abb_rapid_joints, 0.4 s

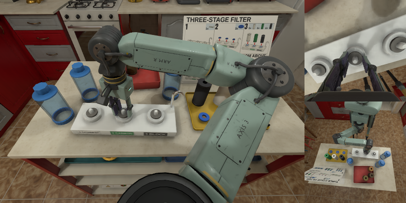R joints 34 103 -70 128 -67 97 -74, 520 190 71, 0 1 -100, -15 -99 -1, 39. Torso joints 605. Base. Head 13 48. Camera 233 17 473, 65 15 -74, 22 -98 0
MoveAbsJ [34.2,103.2,-69.9,127.5,-67.0,96.9,-73.9], vmax, fine, tool0;
g_MoveTo 38.7;
Set_torso [605.1];
Set_base [0.0,0.0,0.0];
Set_head [12.7,48.0];

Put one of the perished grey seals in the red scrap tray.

MoveAbsJ [34.1,105.2,-66.7,124.1,-63.9,99.4,-74.6], vmax, fine, tool0;
g_MoveTo 33.9;
Set_head [12.5,47.9];
